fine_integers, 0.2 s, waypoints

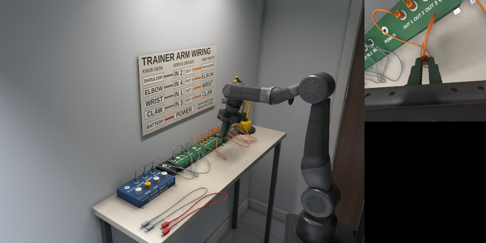R 493 -206 931, 25 8 -96, -69 -69 -24, 11. Base. Camera 247 1079 1463, 32 -89 -34, -94 -33 -1
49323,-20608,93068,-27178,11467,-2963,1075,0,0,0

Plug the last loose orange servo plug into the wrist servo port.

47583,-25945,92790,-28008,10397,-4711,0,-5,-7,1
